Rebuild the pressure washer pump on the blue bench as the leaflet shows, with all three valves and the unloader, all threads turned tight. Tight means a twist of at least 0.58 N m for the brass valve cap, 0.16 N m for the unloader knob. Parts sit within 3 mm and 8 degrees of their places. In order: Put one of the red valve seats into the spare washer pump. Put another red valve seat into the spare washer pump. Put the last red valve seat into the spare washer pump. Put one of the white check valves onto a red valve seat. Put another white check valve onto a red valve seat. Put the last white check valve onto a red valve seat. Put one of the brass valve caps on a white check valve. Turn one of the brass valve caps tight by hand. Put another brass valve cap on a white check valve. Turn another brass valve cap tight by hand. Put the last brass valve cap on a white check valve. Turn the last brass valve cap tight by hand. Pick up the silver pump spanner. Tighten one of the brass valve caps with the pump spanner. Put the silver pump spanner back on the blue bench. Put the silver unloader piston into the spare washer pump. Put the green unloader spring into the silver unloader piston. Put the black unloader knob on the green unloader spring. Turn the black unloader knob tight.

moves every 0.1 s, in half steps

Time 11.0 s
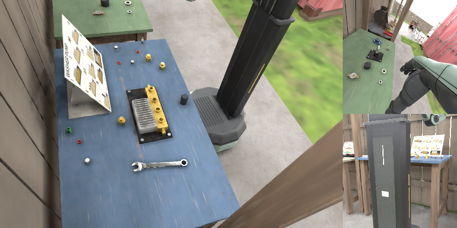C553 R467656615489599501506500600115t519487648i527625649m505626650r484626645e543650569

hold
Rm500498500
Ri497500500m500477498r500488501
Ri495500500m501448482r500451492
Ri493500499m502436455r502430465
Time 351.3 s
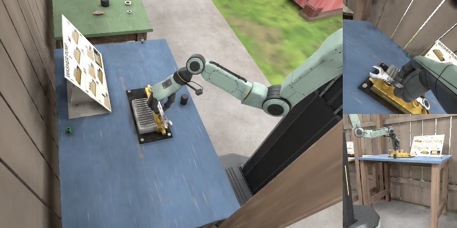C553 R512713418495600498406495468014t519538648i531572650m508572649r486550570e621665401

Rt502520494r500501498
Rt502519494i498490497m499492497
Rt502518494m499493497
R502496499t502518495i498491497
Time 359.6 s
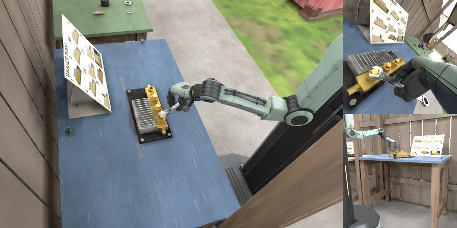C553 R529715425496600505439494579015t519540648i532573650m508575650r486552568e639667392

R511500487499516498500
R510500485499516498500
R500498500500494500500
Rt503514496
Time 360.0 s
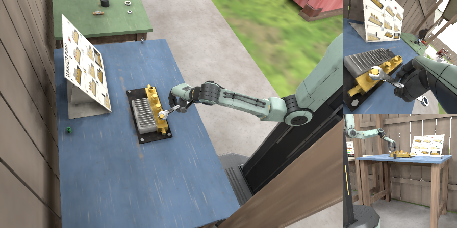C553 R530715425497600505444494582015t519540648i532573650m509574650r486552568e639667392

hold
hold
hold
hold
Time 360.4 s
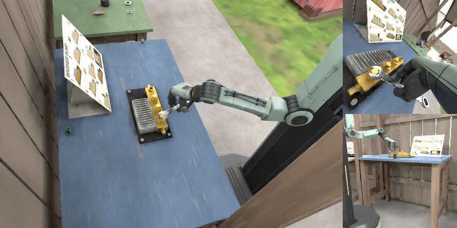C553 R530715425496600505442494581015t519539648i532573650m509574649r486552568e639667392

R498498501500494500500
R496498505501488502500
R497498506t504516495i498490497m499491497
R501498506500496500500
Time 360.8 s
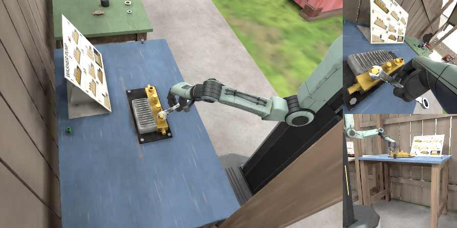C553 R530715426496600505438493578015t520538648i532572650m508573649r486552568e640667392

R505498509
R507498512t502515495i498491497m499493497
R511498517t502515496
R514498517t502514496i498492497
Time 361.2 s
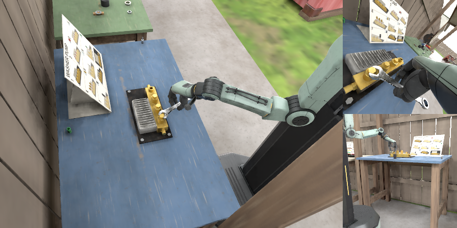C553 R531715428496600505437494577015t520538648i531572650m508573650r486552568e641667392

R515490519
R513480523500502500500m500494497
R506472531500508500500t503515495
R499470539500514500500t503516495i499491497m500493497
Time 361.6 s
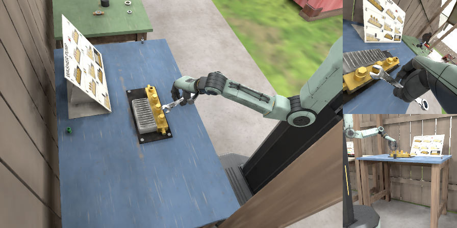C553 R534711433496600505439494579015t520538648i531572650m508572649r486552568e641667392

R494480542500516500500
R494496542501516497500t502518495i498490497
R493508529501512497500m499492497
R496514514500506500500
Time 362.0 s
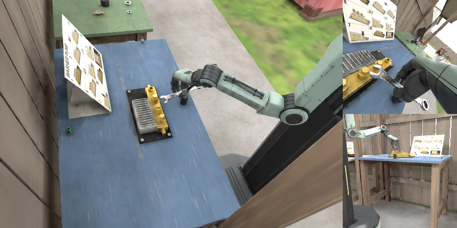C553 R532710442497600505448495585015t520538648i531572650m508572649r486552568e636667394

R499508503
hold
Rt502516495i499491497m500494497
Rt502515495
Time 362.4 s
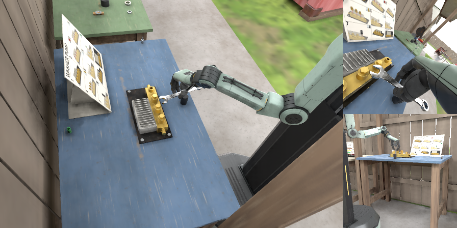C553 R532711442497600505449494586015t520538649i531572650m508572649r486552568e636667394

R500500500t502514496
R498502501500498500500
R499506503500496500500t501515495
R498512501
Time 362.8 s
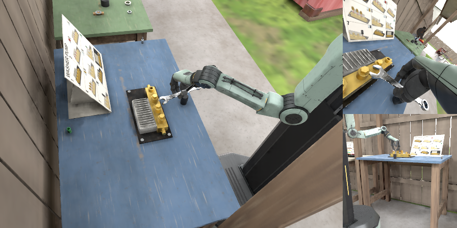C553 R532712442497600505448494585015t520538648i531572650m508572649r486552568e636667394

R499516498500498500500
R494514494t502517495i498491497m500493497
R492510490t502519495i498490497m500492497
R491504491t503519494
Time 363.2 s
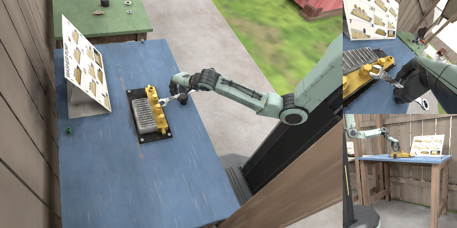C553 R531715442497600505447494584015t520538648i531572650m508572649r486552568e635667394

R493500492
Rt502517495
R499500498
Rt502515496i499491497m499493497
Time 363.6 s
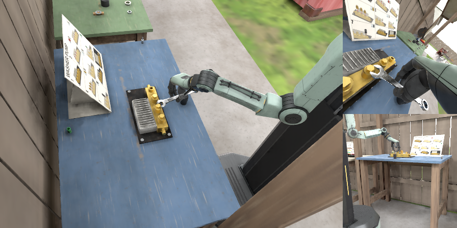C553 R530716440497600505447494584015t520538648i531572650m509572650r486552568e635667394

Rt502514496m499494497
Rt501513496i499492497
R501498497
R499498494
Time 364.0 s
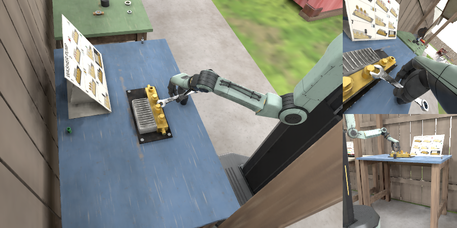C553 R530715440497600505447494584015t520538648i531572650m508572649r486552568e635667394

R497498495t502515496
R495498496t502517495i498491497m500494497
R494498494i498490497m500493497
R493498492
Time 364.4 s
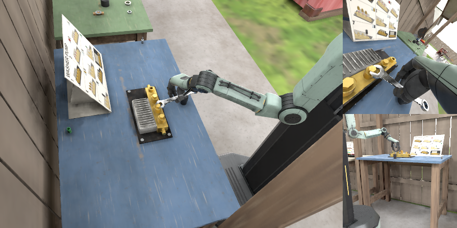C553 R529715439497600505447494584015t520538648i531572650m508572649r486552568e634667394

R493498492m499493497
R494498494
R494498494
R494500494
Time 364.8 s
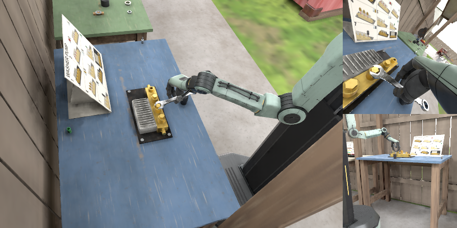C553 R528715438497600505447494584015t520538648i531572650m508572649r486552568e633667394

hold
R499498498
hold
hold
hold
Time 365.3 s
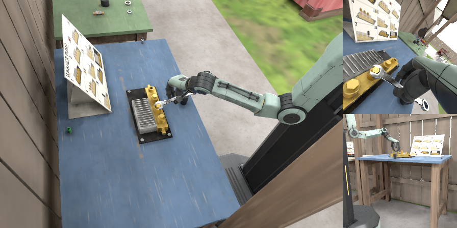C553 R527715437497600505447494584015t520538648i531572650m508572649r486552568e633667394

R502500495500506500500
R504500491500512500500
R506498490502514499500t501516495i498491497m500494497
R506498490499516498500
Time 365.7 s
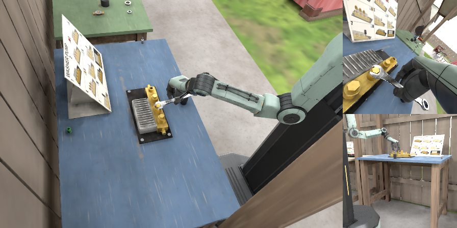C553 R528715436497600505453494588015t520539648i531573650m508573649r486552568e632667394

R507500487499516498500
R507500487500514500500
R507498487500514500500t502516495i499489496m499491496
R507500487500516500500t502517495i499488496
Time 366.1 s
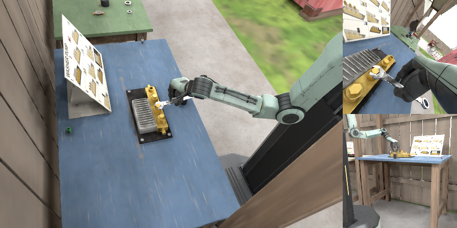C553 R529715434498600505463494593015t519539648i531573650m508573649r486552568e631667393

R507500487502516499500m499490496
R506500485499514498500m500490496
R506500485499514498500
R504498486500514500500
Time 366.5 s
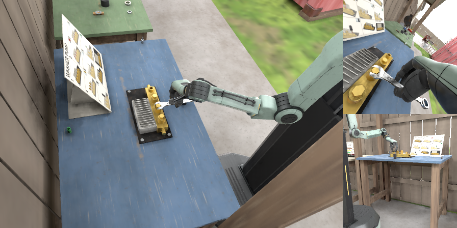C553 R530715432499600506475494597015t519540648i532573650m508574650r486552568e628667393

R506500485500514500500
R505500484499514498500t502515495m499490496
R503500485499514498500
R503500485500514500500
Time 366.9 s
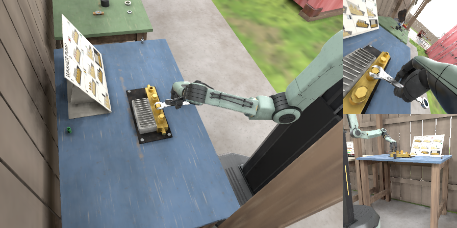C553 R531715430499600506485494599015t519540648i532573650m508574650r486552568e626666393

R503500485500514500500
R503498485499514498500
R502498483499514498500
R502500483500514500500
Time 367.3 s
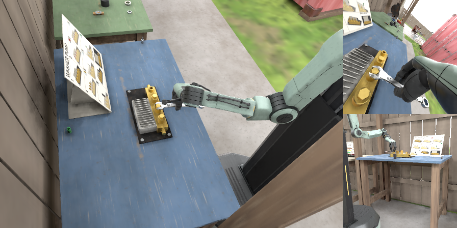C553 R531715427500600506496494600015t519540648i532573650m508574650r486552568e622666392

R500498500500496500500
hold
hold
hold
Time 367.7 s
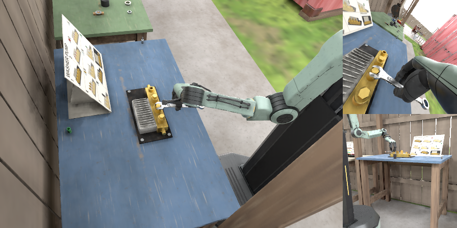C553 R531715427500600506494494600015t520539648i532573650m508573650r486552568e623666392

hold
hold
R499498503500494500500
R499498507500490500500
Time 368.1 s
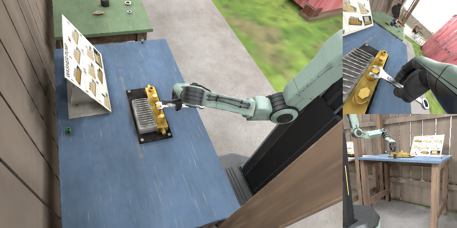C553 R531715428500600506493494600015t520539648i532572650m508573650r486552568e623666392

R502498508500492500500t503517495m500492496
R506500506
R509500504
R514498504
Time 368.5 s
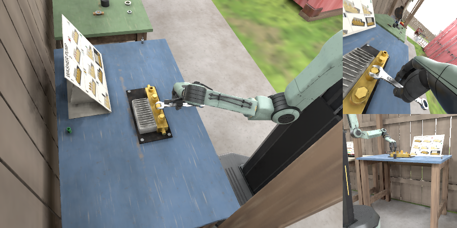C553 R532715429500600506489494599015t520538648i532572650m508572649r486552568e625666393

R519498506
R523498508
R524490510
R522482511500498500500
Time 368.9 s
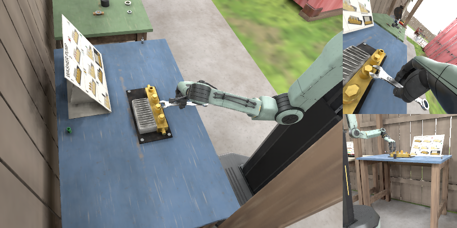C553 R536715430500600506489494599015t520538648i532572650m508572649r486552568e630667393

R506476519500488500500
R489476529500478500500
R476482536500472500500
R474490540500468500500
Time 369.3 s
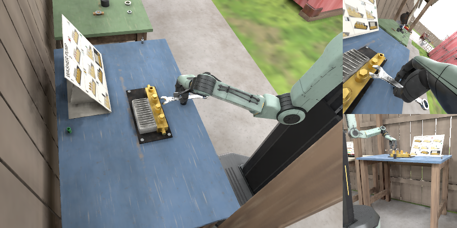C553 R536710435499600506478494597015t520538648i532572650m508572649r486552568e631667393

R473494542501464502500
R473496542501464502500
R473496542501466502500
R473498542501466502500
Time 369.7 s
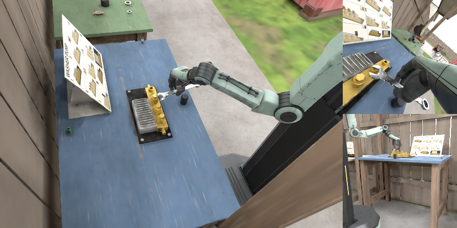C553 R529709446498600505450495587015t520538648i532572650m508572649r486552568e630667395

R473498542501464502500
R473498542501464502500
R473498542500466500500
R472498540500466500500
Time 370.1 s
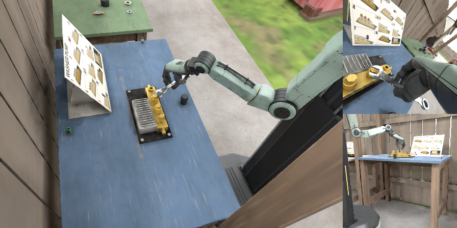C553 R523709455497600504429495570015t520538648i532572650m508572649r486552568e626666399

R472498540501466502500
R474500540499468503500
R478502535499472503500
R482502530501476502500
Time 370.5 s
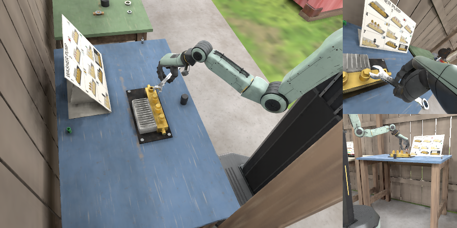C553 R517709464495600503414495551015t520538648i532572650m508572649r486552568e620664405

R487506518500484500500
R493510508500492500500
hold
hold
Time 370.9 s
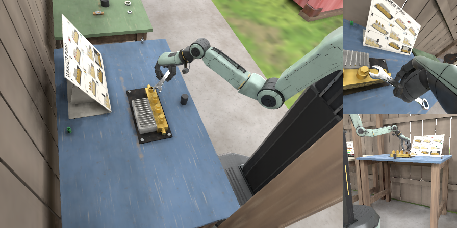C553 R515711466495600502410495543015t520538648i532572650m508572649r486552568e618664408

hold
hold
R500504500500504500500
R499508498500506500500
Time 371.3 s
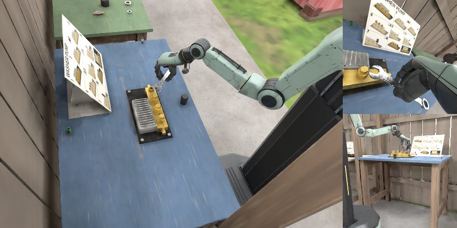C553 R515711466495600502411495545015t520538648i532572650m508572649r486552568e618664408

R501512497500504500500
R501514497501504502500
R500514491
R498510488500500500500
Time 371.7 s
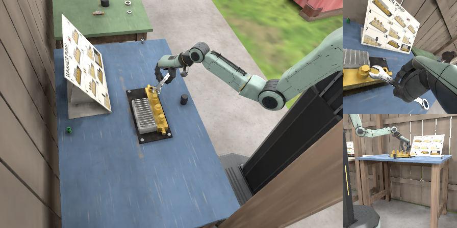C553 R515715465495600503412494547015t520538648i532572650m508572649r486552568e619664407

R498504488
R498500488
Rm499493498
hold
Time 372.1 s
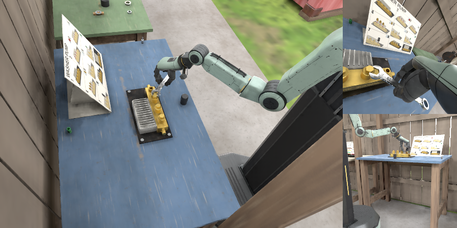C553 R514715463495600503412494547015t520538648i532572650m508572649r486552568e619664406

hold
hold
R500498496
R499498494t502516495i498490497m500494497
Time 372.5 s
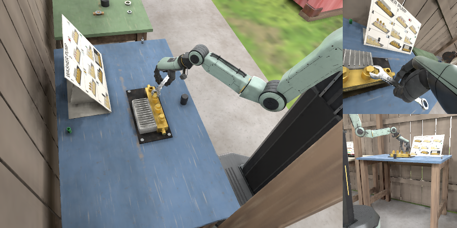C553 R514715463495600503412494547015t520538648i532572650m508572650r486552568e619664406

R499498494
R499498494i498491497
R499498494
R498498492t502515496
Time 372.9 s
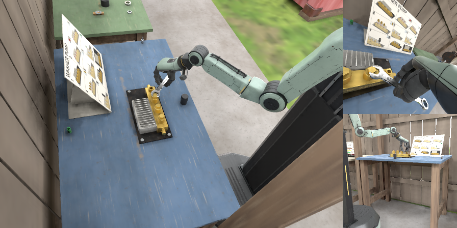C553 R514715461495600503412494547015t520538648i531572650m508572650r486552568e619664405

R499498489
R499498489
R500500491
R499500494
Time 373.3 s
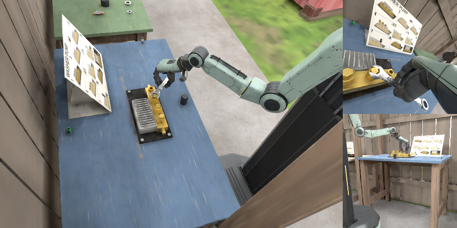C553 R514715459495600503412494547015t520538648i531572650m508572649r486552568e620664404

hold
hold
hold
R502498499500502500500
R507498496500508500500
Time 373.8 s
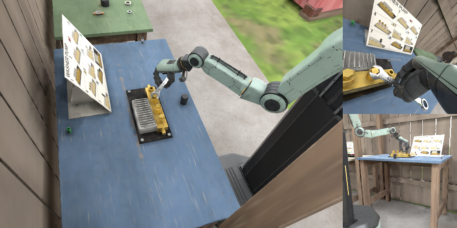C553 R514715459495600502413494548015t520538648i531572650m508572649r486552568e620664404

R511498494500514500500
R510498492500516500500
R511500492500514500500
R511500492500514500500
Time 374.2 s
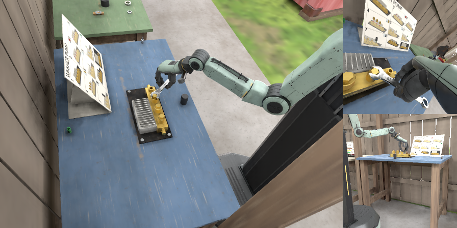C553 R516715458495600503419494558015t519539648i531572650m508573650r486552568e622665402

R511500492500514500500
R511500492499514498500
R513500491499514498500
R513500491500514500500
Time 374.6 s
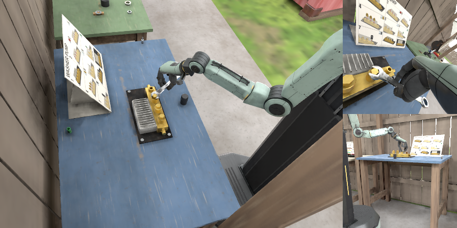C553 R518715457495600503426494567015t519539648i531573650m508574650r486552568e623666401

R512500489502514499500
R512500489501514497500
R512500489499516498500t504513496m499491496
R510500490500516500500
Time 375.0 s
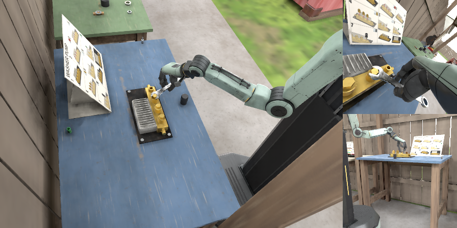C553 R519715455496600504433494574015t520539648i531573650m508574650r486552568e624666399

R511500487500514500500
R511500487500514500500
R511500487499514498500t504514496i498489496
R511500487499514498500
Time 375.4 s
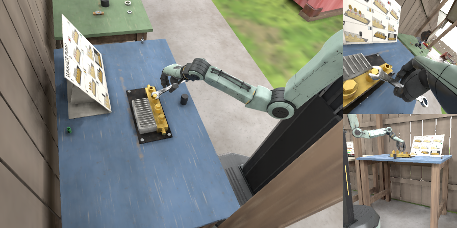C553 R521715454496600504442494581015t520540648i531573650m508574650r486552568e625666398

R511500487499514498500
R510500485499516498500
R510500485500516500500
R510500485500514500500t504514496i498488496m499489496
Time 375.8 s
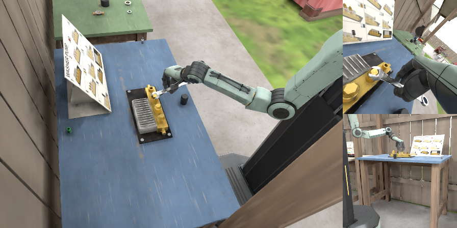C553 R523715452496600505452494587015t520540648i531573650m508575650r486552568e625666397

R509500484499514498500
R509500484499514498500
R509500484499514498500
R509500484499516498500
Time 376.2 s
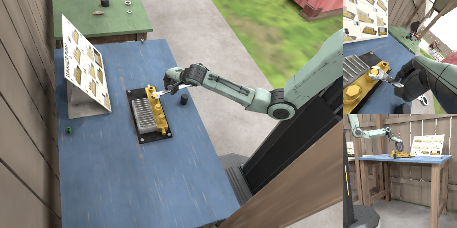C553 R524715450497600505461494592015t520540648i532573650m508575650r486552568e624666397

R508500482500516500500
R508500482500516500500t504512496
R510500481499514498500
R508500482499514498500
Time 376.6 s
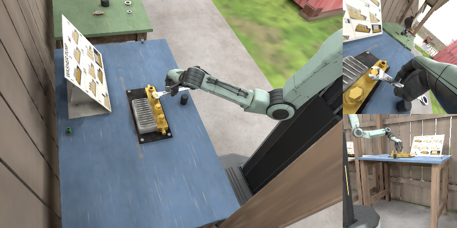C553 R525715448498600506472493596015t520541648i532574650m508576651r486552568e623666396

R507500480499516498500
R507500480497516499500i497487496m500487495
R502498499500498500500
Rt504512496i497486495m499486493
